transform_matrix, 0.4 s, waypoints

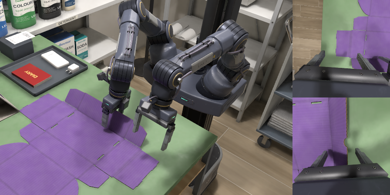R 590 -17 37, 4 -13 -99, -100 -8 -3, 90. L 660 206 139, 24 0 -97, 0 -100 0, 104. Base. Camera 1268 599 881, -64 -44 -63, -62 78 8
right matrix: 0.078 -0.996 0.042 0.590 -0.988 -0.083 -0.131 -0.017 0.134 -0.031 -0.991 0.037; gripper: 0.090
left matrix: 0.970 0.004 0.243 0.660 0.004 -1.000 0.003 0.206 0.243 -0.002 -0.970 0.139; gripper: 0.104
base: 0.000 0.000 0.000

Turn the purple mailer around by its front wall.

right matrix: 0.079 -0.996 0.042 0.608 -0.988 -0.083 -0.131 -0.016 0.134 -0.031 -0.990 0.036; gripper: 0.050
left matrix: 0.970 -0.003 0.241 0.661 -0.003 -1.000 -0.001 0.205 0.241 0.000 -0.970 0.138
